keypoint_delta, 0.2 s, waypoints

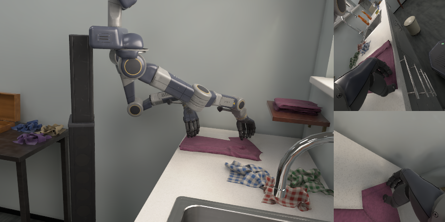R 434 516 1492, 13 99 -5, 59 -4 81, 28, tips 15 25 124, 21 68 125, 4 68 125, -12 69 122, -28 71 109. L 144 516 1496, 15 99 -3, -2 3 100, 28, tips 15 -25 124, 21 -68 125, 4 -68 126, -12 -69 122, -28 -70 109. Base. Camera 1442, 1 25 97, 100 -5 0

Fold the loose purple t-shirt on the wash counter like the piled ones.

R500503500505500507495501494t501504500i500495500m500495500r500495500l500495500 L501503500499501490499501509t500495500i500504500m500506500r500505500l500505500 B500500500
